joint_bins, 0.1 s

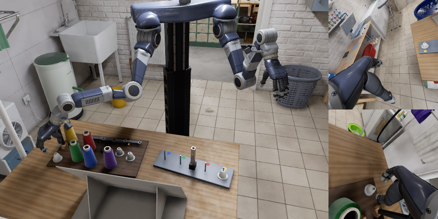R joints 41 54 46 52 -42 -57 -3, 354 -755 961, -14 -3 -99, 29 -96 -1, 44, tips 15 17 125, 24 76 126, 6 76 125, -10 40 66, -22 39 60. L joints 13 46 -7 107 10 -115 1, 514 232 1164, 0 0 -100, -100 0 0, 96, tips 15 12 123, 21 -106 124, 4 -106 125, -13 -107 122, -28 -104 102. Torso joints 700. Base. Camera 1337 -452 1756, -80 19 -57, 26 96 -4

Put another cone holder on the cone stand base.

128 127 128 127 128 130 129 117 128 128 128 128 128 128 128 128 128 128 128 128 128 128 128 128 128 128 128 128 128 128 255 128 128 128 128 128 128 128 128 128 128 128 128 128 128 128 128 128 128 128
